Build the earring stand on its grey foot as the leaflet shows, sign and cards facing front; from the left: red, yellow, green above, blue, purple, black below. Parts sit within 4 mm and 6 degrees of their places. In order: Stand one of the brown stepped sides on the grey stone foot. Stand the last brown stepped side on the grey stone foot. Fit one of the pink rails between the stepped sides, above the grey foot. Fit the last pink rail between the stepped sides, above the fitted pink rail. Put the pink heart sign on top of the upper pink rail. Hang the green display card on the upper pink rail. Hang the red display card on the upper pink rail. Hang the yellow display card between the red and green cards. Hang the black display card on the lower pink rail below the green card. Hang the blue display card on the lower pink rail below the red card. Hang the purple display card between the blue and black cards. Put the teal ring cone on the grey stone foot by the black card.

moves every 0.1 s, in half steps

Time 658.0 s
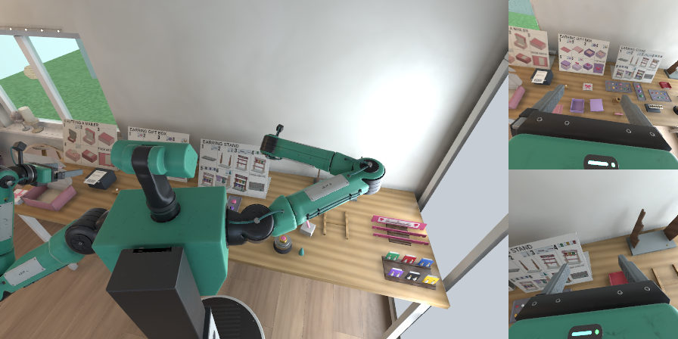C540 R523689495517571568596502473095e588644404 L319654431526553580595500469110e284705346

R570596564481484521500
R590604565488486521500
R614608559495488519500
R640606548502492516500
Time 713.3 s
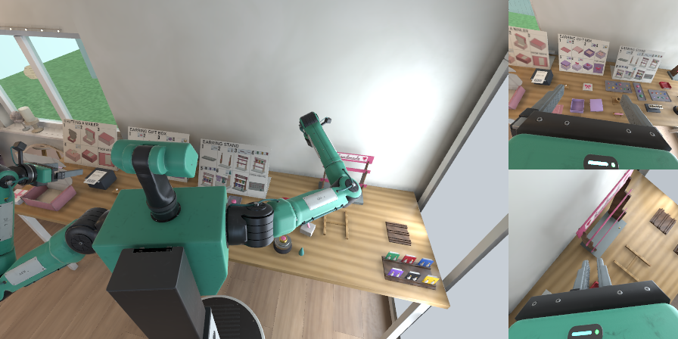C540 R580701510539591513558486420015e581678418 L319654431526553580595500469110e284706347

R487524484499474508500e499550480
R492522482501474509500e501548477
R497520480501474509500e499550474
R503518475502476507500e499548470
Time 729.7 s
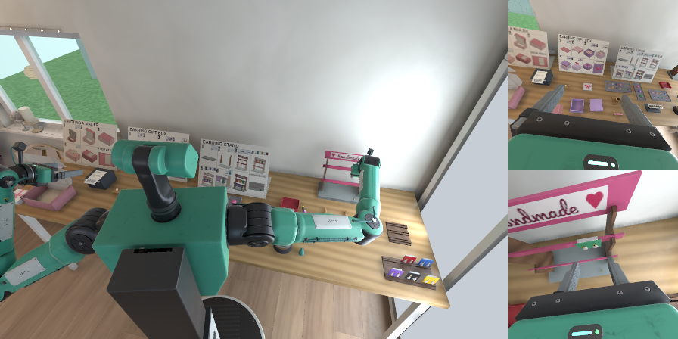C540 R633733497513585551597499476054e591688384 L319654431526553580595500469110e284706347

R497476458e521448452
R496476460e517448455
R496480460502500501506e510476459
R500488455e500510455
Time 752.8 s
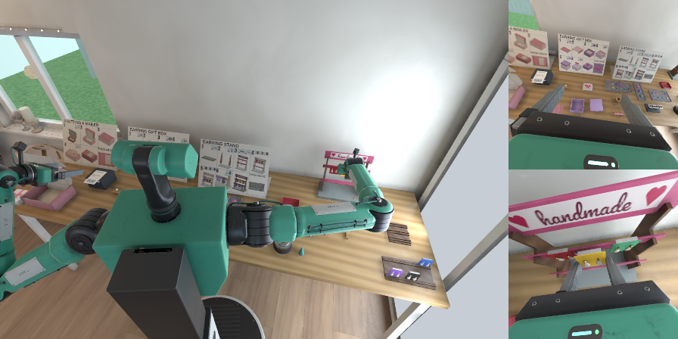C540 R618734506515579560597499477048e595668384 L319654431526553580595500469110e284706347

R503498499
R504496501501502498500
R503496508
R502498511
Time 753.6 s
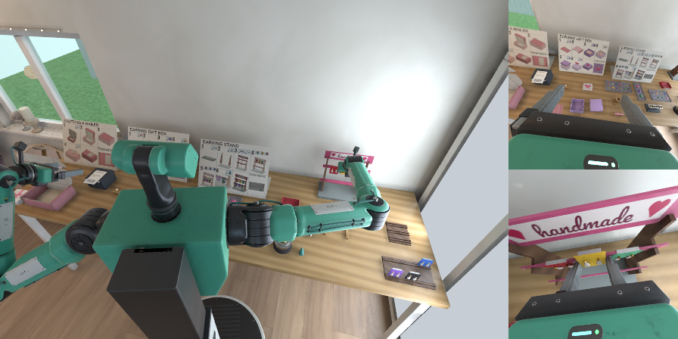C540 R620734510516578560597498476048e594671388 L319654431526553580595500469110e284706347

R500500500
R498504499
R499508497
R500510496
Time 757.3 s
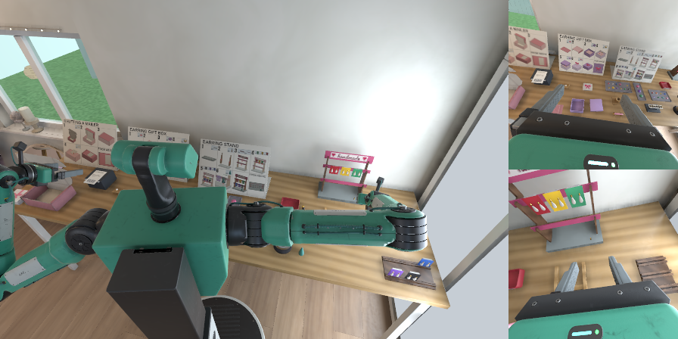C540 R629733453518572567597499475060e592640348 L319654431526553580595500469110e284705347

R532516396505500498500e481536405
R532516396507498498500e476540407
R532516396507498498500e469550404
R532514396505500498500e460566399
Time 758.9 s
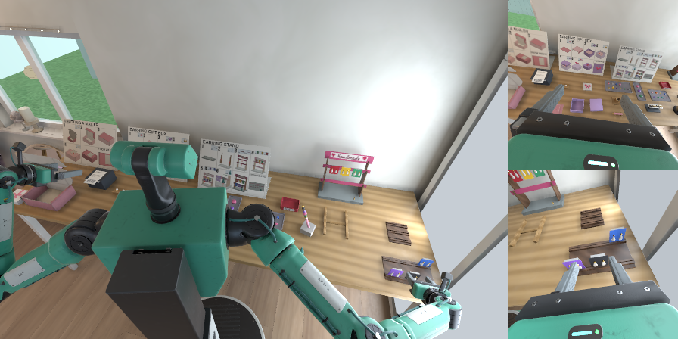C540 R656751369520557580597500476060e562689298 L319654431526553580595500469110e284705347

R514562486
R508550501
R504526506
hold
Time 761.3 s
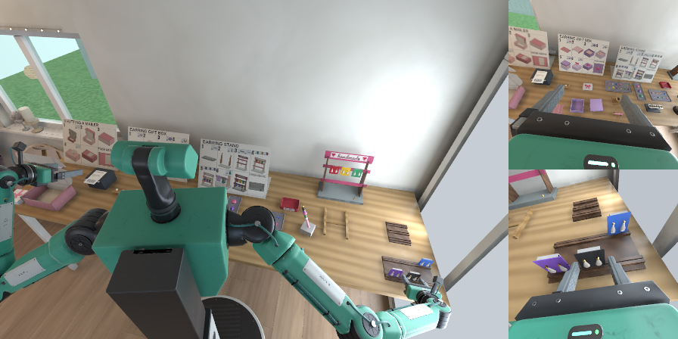C540 R660769376520554582597501475057e566703311 L319654431526553580595500469110e284705347

hold
R498498499500500500497
hold
R500498500500500500497
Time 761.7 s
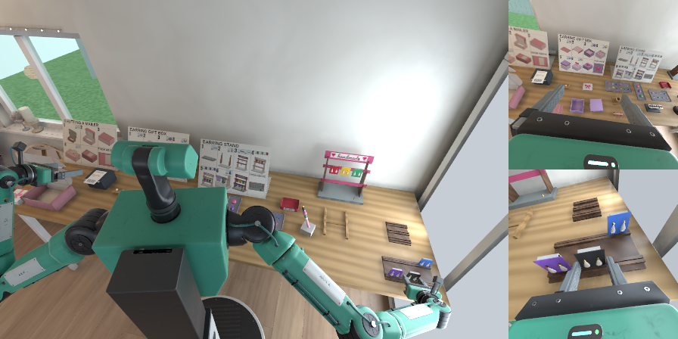C540 R660769376520554582597501475050e566702310 L319654431526553580595500469110e284705347

hold
R499500502500500500497
hold
R497498501
R497488501
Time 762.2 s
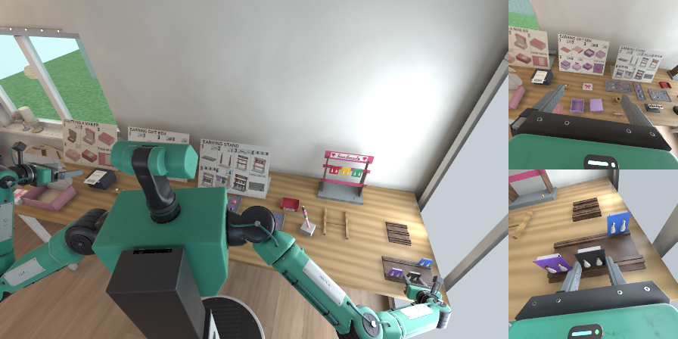C540 R660769376520554581597501475048e566702310 L319654431526553580595500469110e284705347

R499478502
R500474500
R498478499
R498488499
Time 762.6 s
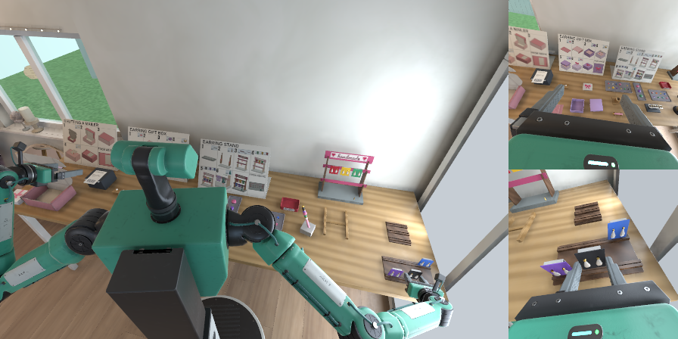C540 R660764376520554581597501475048e566700308 L319654431526553580595500469110e284705347

hold
hold
R498472499
R495442502
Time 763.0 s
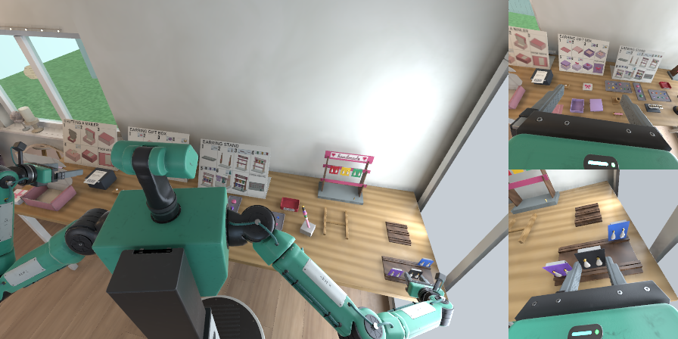C540 R660762376520554581597501475048e566698307 L319654431526553580595500469110e284705347

R488422519
R483418545498498499500
R476440572496498500500
R474468595
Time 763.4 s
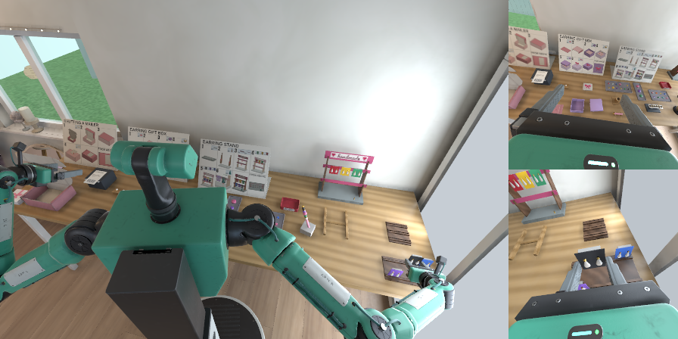C540 R657746385520556581597500476048e567686302 L319654431526553580595500469110e284705347

R472490605497500501500e524478520
R472498605496500500500e530480529
R470500604e539474539
R471498602498498499500e541470544
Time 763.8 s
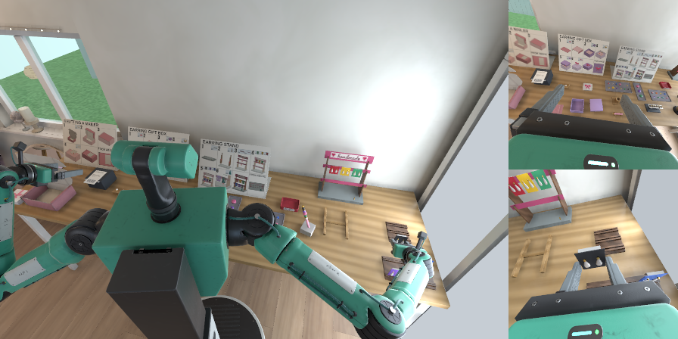C540 R651746408520558579597500476048e574681309 L319654431526553580595500469110e284705347

R471498602496498500500e545466554
R472498605496500500500e545462560
R470500604496500500500e546462569
R473500603496500500500
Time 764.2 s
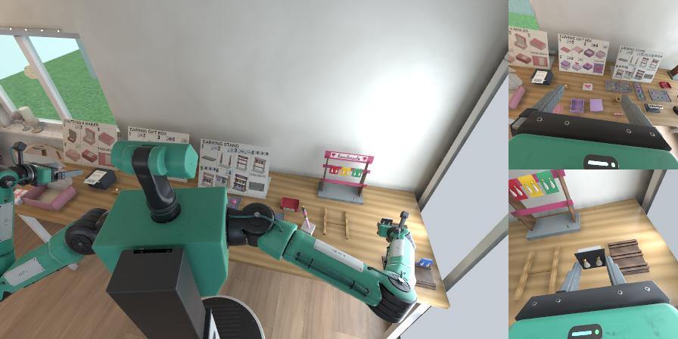C540 R646746428519560578597499476048e584673322 L319654431526553580595500469110e284705347

R471500602496500500500
R470498604
R471498602496500500500
R471498602
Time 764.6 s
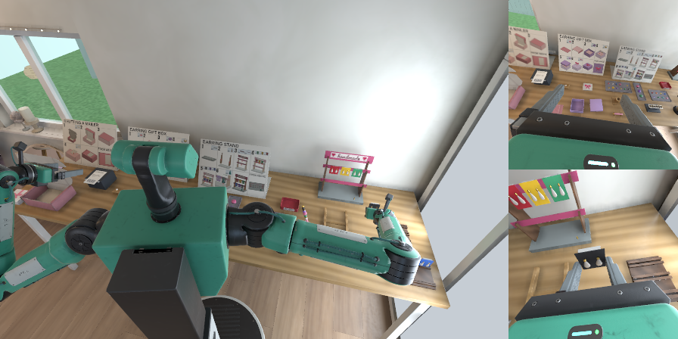C540 R639746454519563575597499476048e593663342 L319654431526553580595500469110e284706347

R470500604496498500500
R473500601
R475504598496500499500
R478510590496500499500
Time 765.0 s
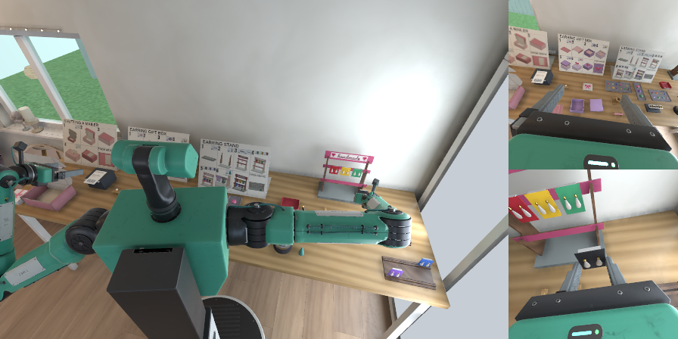C540 R634746476518565574597498477048e596658364 L319654431526554580595500469110e284706347

R484520586
R495524573497502501500
R504524551
R506522534
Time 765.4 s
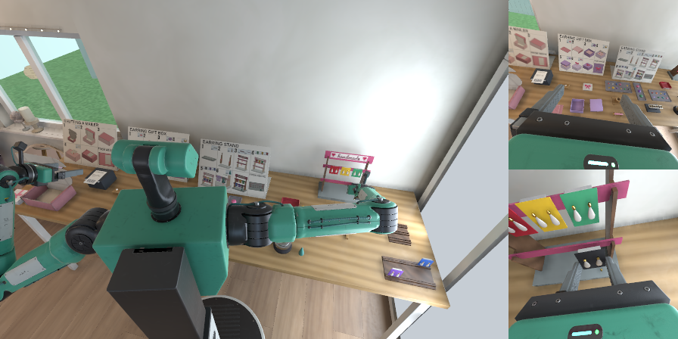C540 R632751492518567572597498477048e595665379 L319654431526554580595500469110e284706347

R504512517
hold
hold
hold
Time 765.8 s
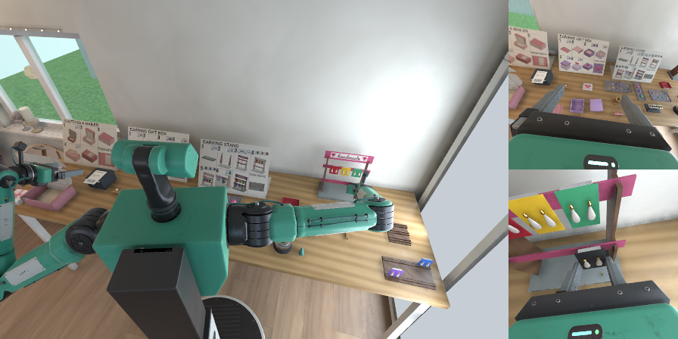C540 R632754495518567572597498477048e595667382 L319654431526553580595500469110e284706347

hold
R500498500
R500498504
R503496510
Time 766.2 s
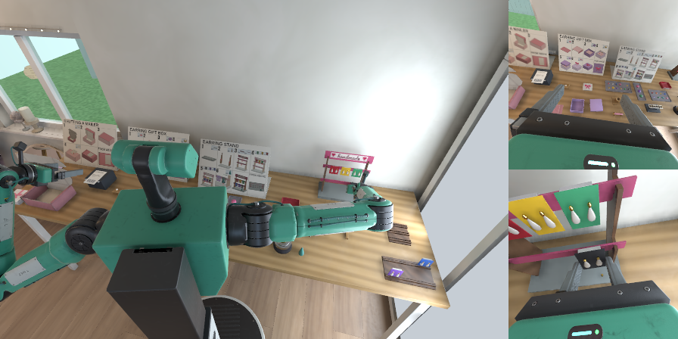C540 R633754496518567572597498477048e595667383 L319654431526553580595500469110e284706347

R505496515
R504496517
R504496512503500499500
R502498507
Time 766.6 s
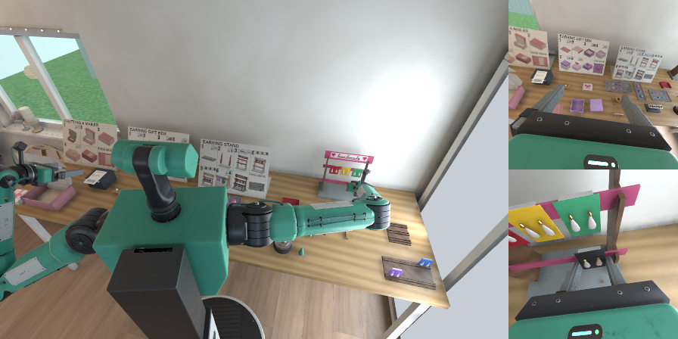C540 R634754499518566573597498477048e594669385 L319654431526553580595500469110e284706347

R499500502
R500500500
R499504497
R499508497
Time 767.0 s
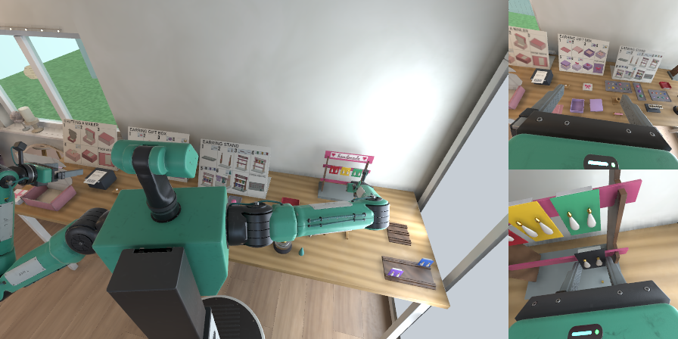C540 R634755500519566573597498477048e594670386 L319654431526553580595500469110e284706347

R499510497
R500512496
R498508495
hold
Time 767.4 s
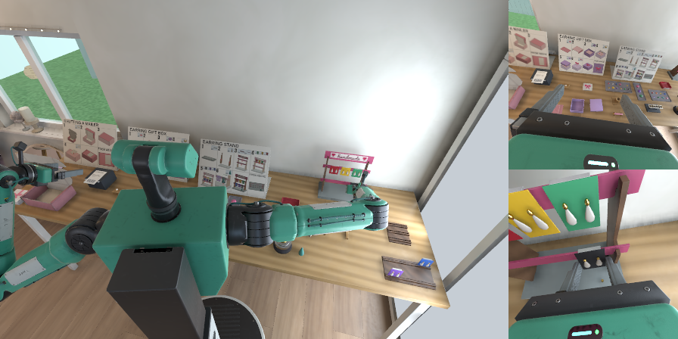C540 R634757499519566573597498477048e594671387 L319654431526553580595500469110e284706347

R499500497
hold
hold
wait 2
R500500500498500499506
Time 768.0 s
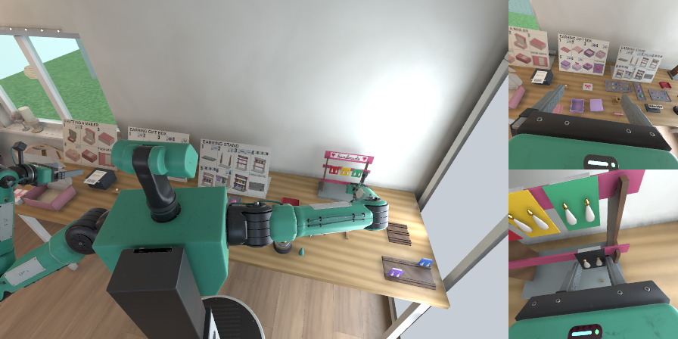C540 R634757499519565573597498477048e594671387 L319654431526553580595500469110e284706347

hold
hold
hold
hold
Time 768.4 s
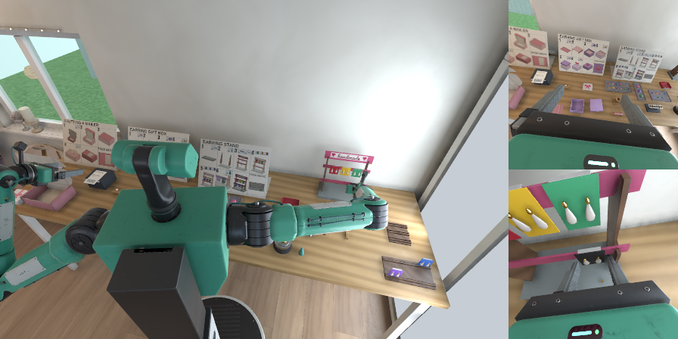C540 R634758500519566573597497477054e594671387 L319654431526553580595500469110e284706347

hold
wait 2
R499496497
hold
R499496497
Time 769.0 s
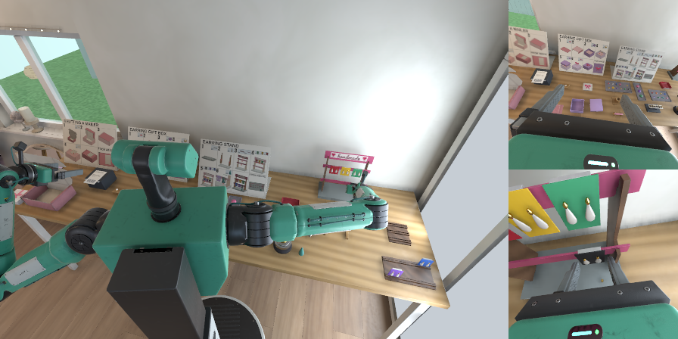C540 R634757499519566573597497477054e594671387 L319654431526553580595500469110e284706347

hold
hold
R494482476
R488466453
R491450430
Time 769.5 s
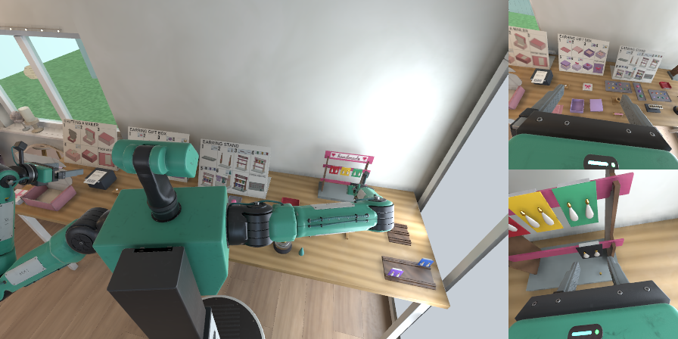C540 R633754495519566572597497477054e595667382 L319654432526554580595500469110e284706347

R497448415499500502506
R511458406
R525474402497498501500
R537486400e499488420
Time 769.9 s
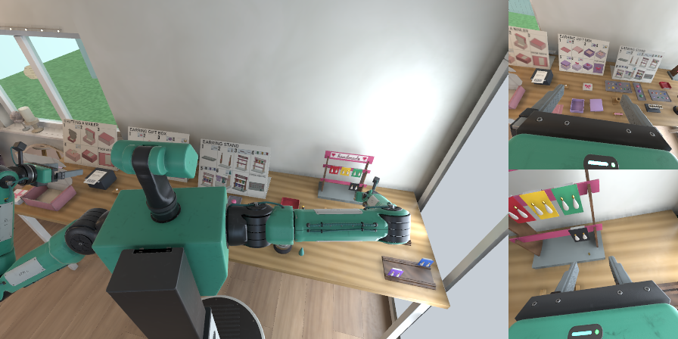C540 R636746472518567572597498477060e596657364 L319654431526553580595500469110e284706347

R543494401497500501500e495504419
R545498400497500503500e491512424
R545500400495500502500e490514427
R545500400
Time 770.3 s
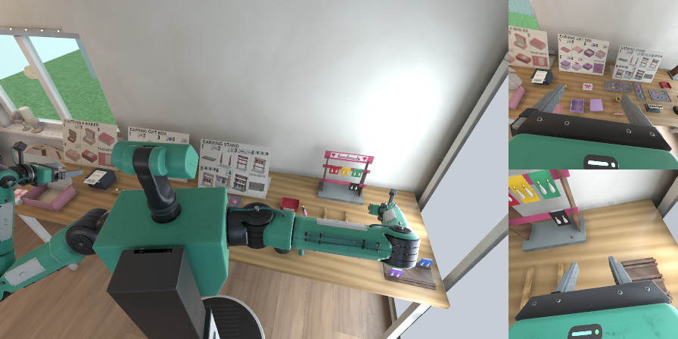C540 R646746450518569570597498477060e594659347 L319654431526553580595500469110e284706347

R547498400497500501500
R547498400497500503500
R547498400495500502500
R545498400
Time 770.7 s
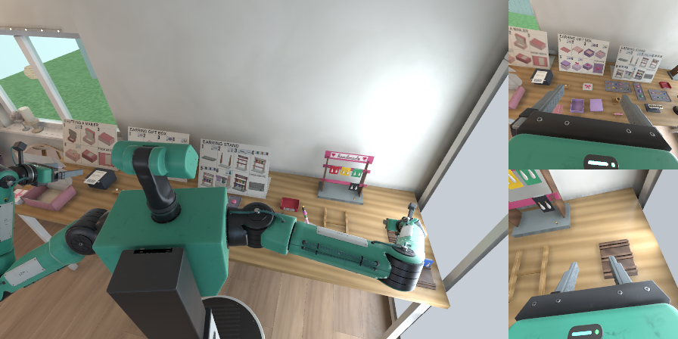C540 R655746431516571568597499477060e590663334 L319654431526553580595500469110e284705347

R545498402497502501500
R547498400497502501500
R547498400496500500500
R547500402495500502500e487524478
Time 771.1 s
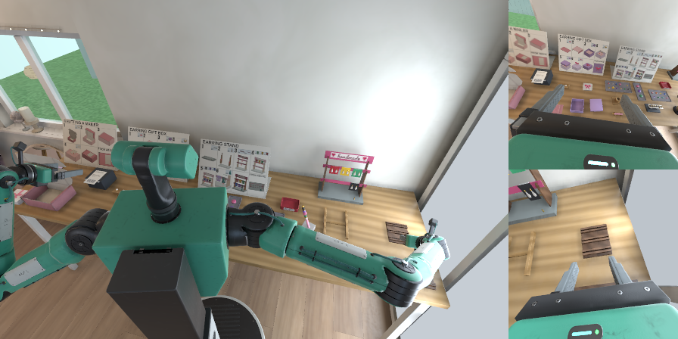C540 R667746407516573566597500477060e587666326 L319654431526553580595500469110e284705347

R547502402e491522486
R546508404497502501500e494522493
R542516413496500500500e500528506
R535538437496500500500
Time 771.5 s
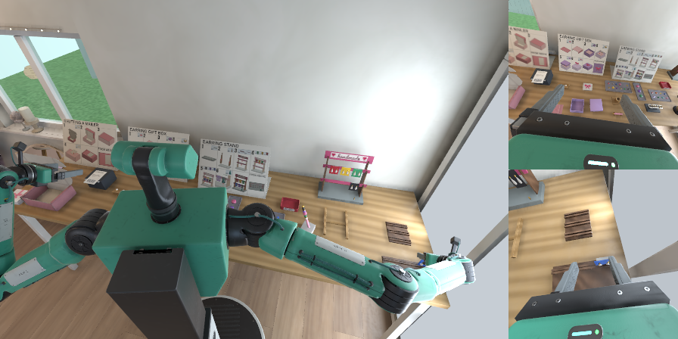C540 R676749387515575564597500477060e586672325 L319654431526553580595500469110e284706347

R528558461
R518558486
R509546499
R501524503e499526514
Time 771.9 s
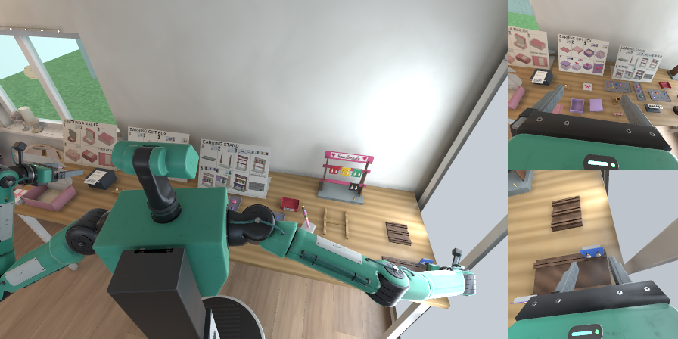C540 R680761384515575564597501476060e587682333 L319654431526553580595500469110e284705347

hold
R498498499
hold
R499500502
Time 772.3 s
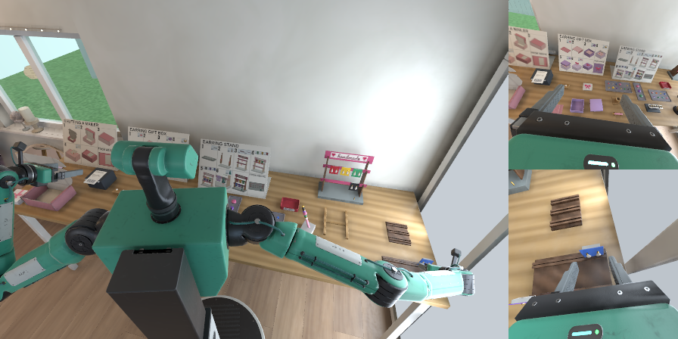C540 R680761384515576564597500476060e587684333 L319654431526553580595500469110e284705347

R503512510
R504524519e498536527
R504528523503502499500e497546529
R505526519e497540531
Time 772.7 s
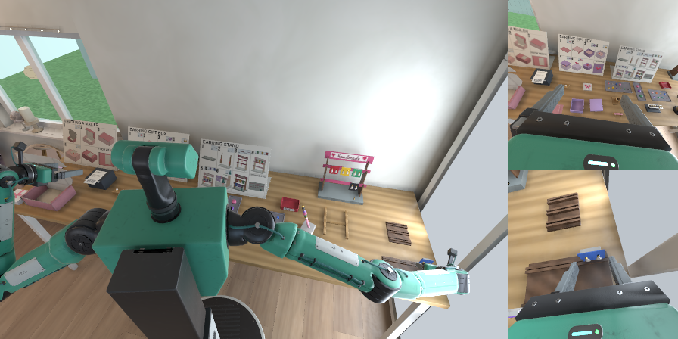C540 R680766388516575564597501476060e587690338 L319654431526553580595500469110e284705347

R504520517e500528532
R501514513e501520524
R500506506
hold
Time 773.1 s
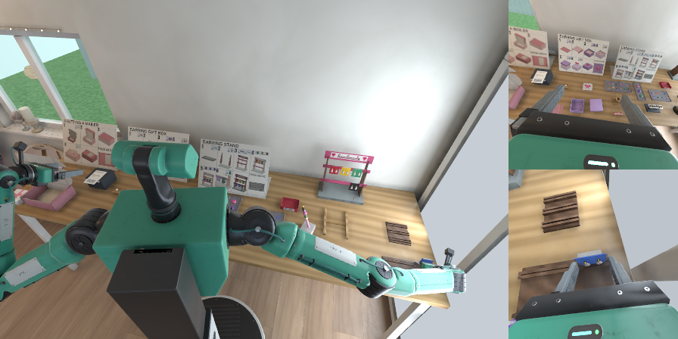C540 R681769391516575564597500476060e587695343 L319654431526553580595500469110e284706347

hold
R499498497500500500497
hold
hold
R500498500500500500497
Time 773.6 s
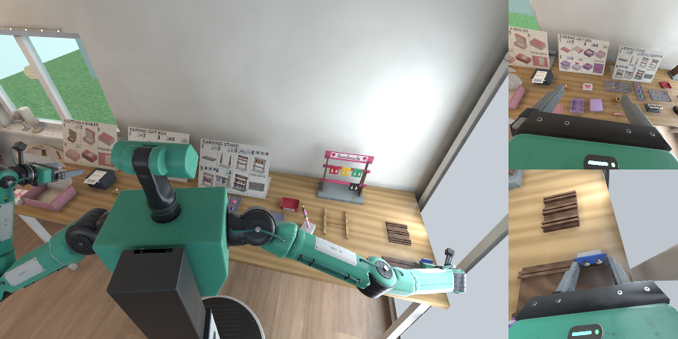C540 R681769391516575564597501476057e587695343 L319654431526553580595500469110e284705347

hold
R498496499500500500497
hold
R498498499500500500497
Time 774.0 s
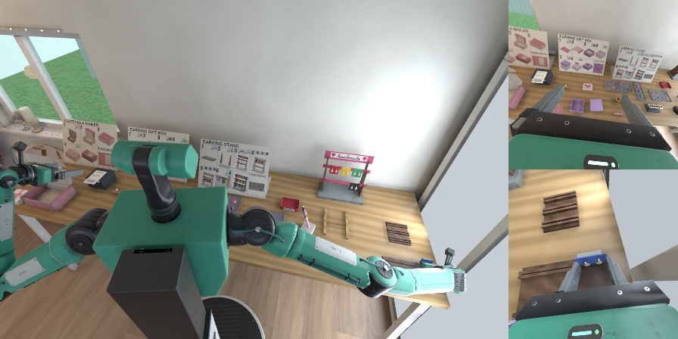C540 R681769391516575564597501476051e587695343 L319654431526553580595500469110e284705347

hold
R498498499500500500497
hold
hold
hold
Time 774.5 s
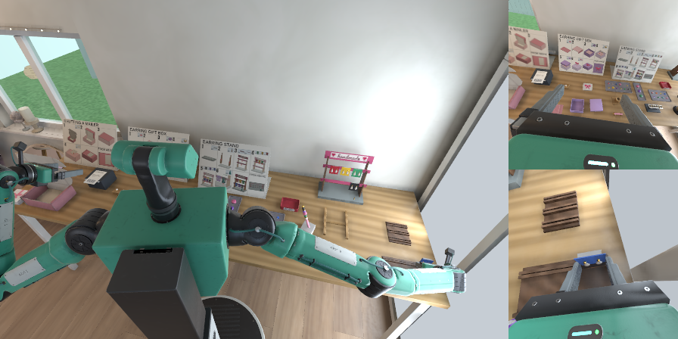C540 R681769391516575564597501476048e587695343 L319654431526553580595500469110e284705347

R498488499
R499478497
R499474497501500498500e497496480
R498476499e495500481
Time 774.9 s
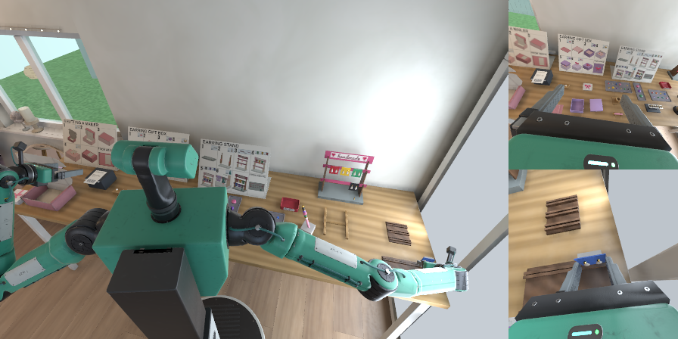C540 R681766390516575564597500476048e586693340 L319654431526553580595500469110e284705347

R498484499
hold
R498498499502500501500
hold
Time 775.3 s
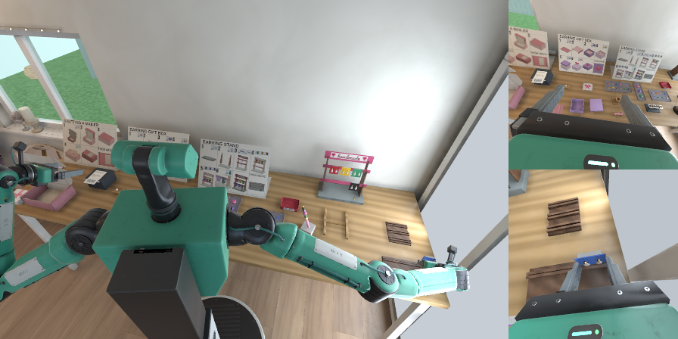C540 R681764390516574565597501476048e586693339 L319654431526553580595500469110e284705347

hold
R498468499
R493438502
R477420515498498499500
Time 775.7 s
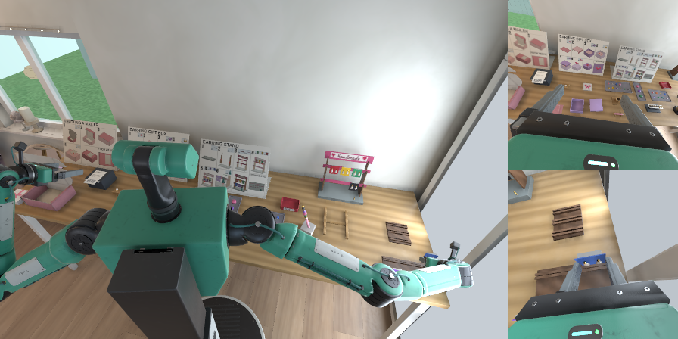C540 R680756391516575565597501475048e586689334 L319654431526553580595500469110e284705347

R461418534
R447438559497500501500
R437468574497500501500
R432486587497498501500
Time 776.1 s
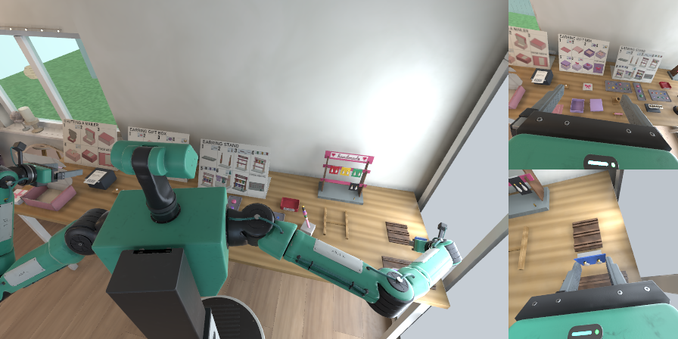C540 R668745405516576563597500476048e584678324 L319654431526553580595500469110e284705347

R432496587497498501500e507470503
R432498587496500500500e512470513
R431500585496500500500
R430498586497500501500
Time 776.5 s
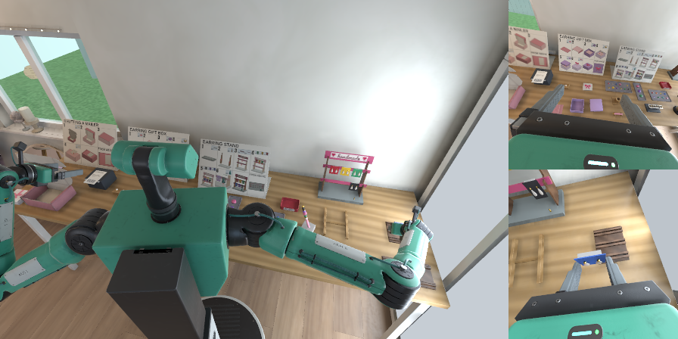C540 R654746424515578560597500476048e587670326 L319654431526553580595500469110e284705347

R430498586497500503500
R430498586497498503500e522464549
R431500585496498500500e519470550
R431500585496500500500e521474556
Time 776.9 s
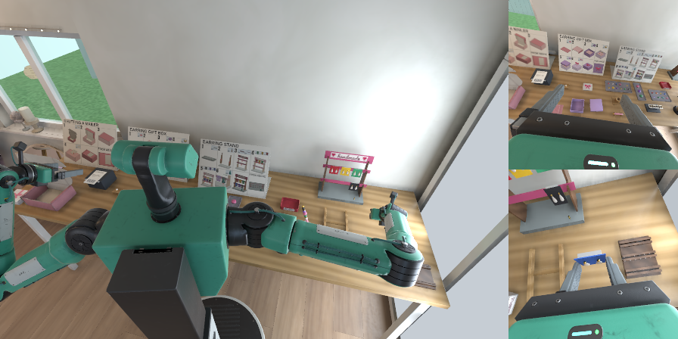C540 R641746441514580558597500476048e591661336 L319654431526553580595500469110e284705347

R431498585497500501500
R431498585497498501500
R431498585496498500500
R432498585496500500500
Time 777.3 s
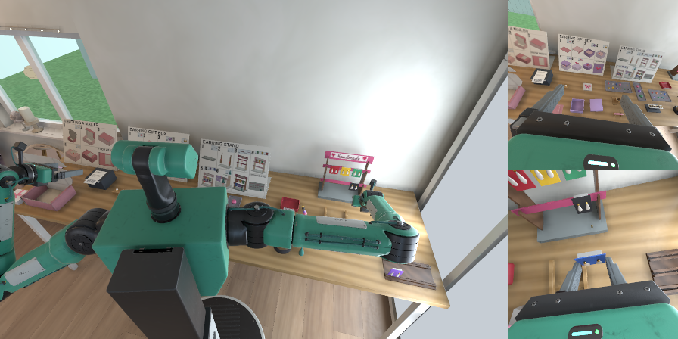C540 R624746462513582555597500477048e595658350 L319654431526553580595500469110e284705347

R431498585495500502500
R433498583
R432498585497500501500
R436502582496500500500
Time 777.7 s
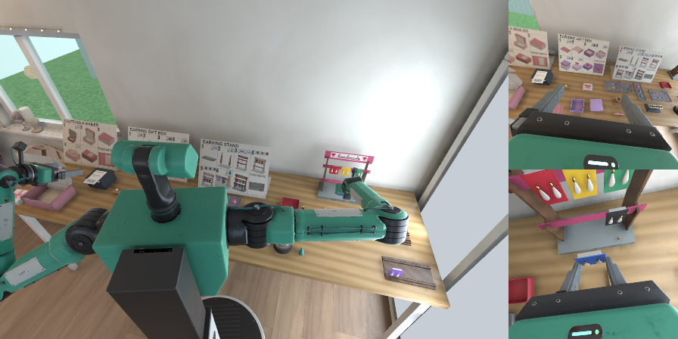C540 R610746482512584553597500477048e596660367 L319654431526553580595500469110e284705347

R443506581
R458514576498500499500
R476522568
R490526552e491508567
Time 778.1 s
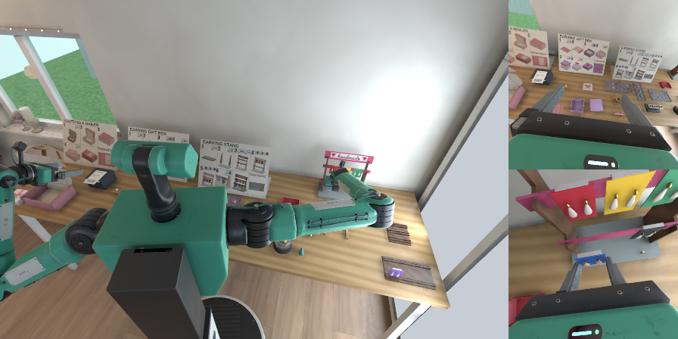C540 R602751498513585551597499477048e595664384 L319654431526553580595500469110e284706347

R498524538500500500500e489508551
R503510520e494506528
R501504503
hold
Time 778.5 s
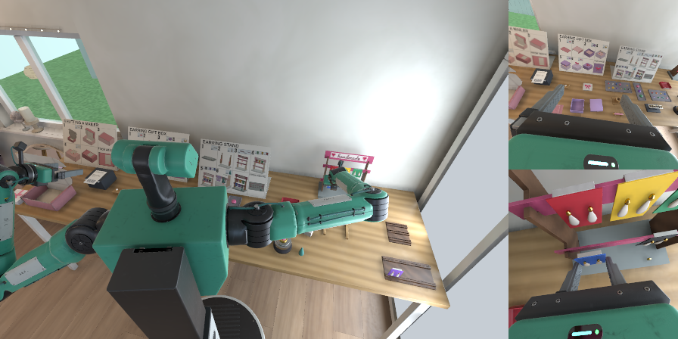C540 R602754502513585551597499477048e593665391 L319654431526553580595500469110e284706347

hold
R502500501501502503500
R503500503500502504500
R503500508
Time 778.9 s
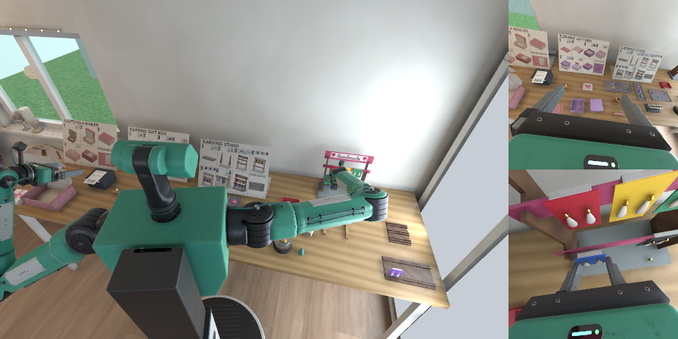C540 R603754503511585551597501476048e593665391 L319654431526553580595500469110e284706347

R504498512
R505498515
R503498514
R503498510
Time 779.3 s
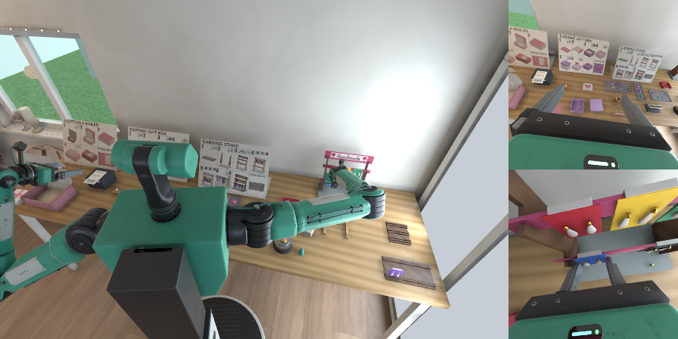C540 R604754506511585551597501476048e592666394 L319654431526553580595500469110e284706347

R500498504
R500500500
R501502498
R499506497
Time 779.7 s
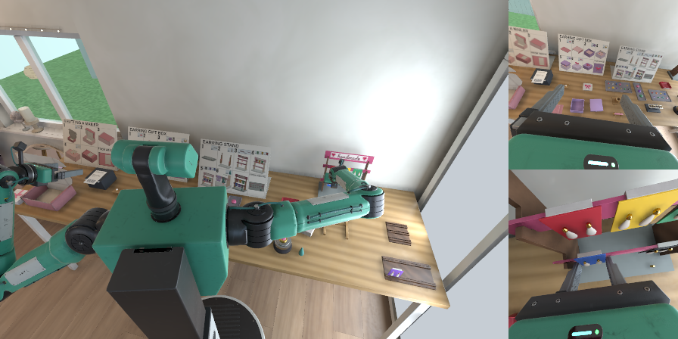C540 R604755506511585551597501476048e592666395 L319654431526553580595500469110e284706347

R499510497
R500512496
R498510495
R497506497
